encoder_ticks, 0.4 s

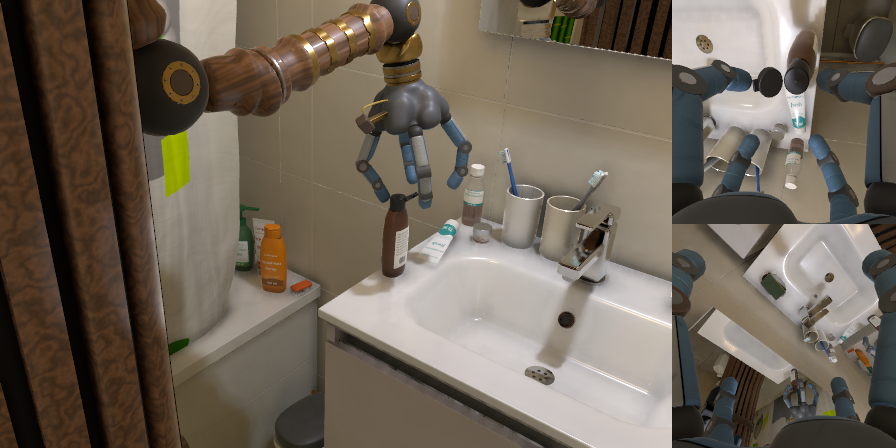R joints -24 96 93 94 85 87 20, 694 -473 1469, 0 0 -100, 0 100 0, 195, tips 0 -110 179, 109 0 179, 0 109 179, -109 0 179. L joints -78 20 73 96 -8 -96 -42, 591 5 1077, 8 -19 -98, -69 70 -19, 98, tips 0 59 179, 59 0 179, 0 -59 179, -59 0 179. Torso joints 755. Camera -276 -533 1517, 69 57 -46, 64 -76 2
1778,3136,3105,3114,3012,3034,2279,195,0,-110,179,109,0,179,0,109,179,-109,0,179,1155,2270,2880,3138,1955,961,1570,98,0,59,179,59,0,179,0,-59,179,-59,0,179,755

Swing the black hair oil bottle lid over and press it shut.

1778,3135,3105,3113,3012,3034,2280,195,0,-110,179,109,0,179,0,109,179,-109,0,179,1141,2255,2903,3150,1999,957,1568,84,0,51,179,51,0,179,0,-52,179,-52,0,179,755
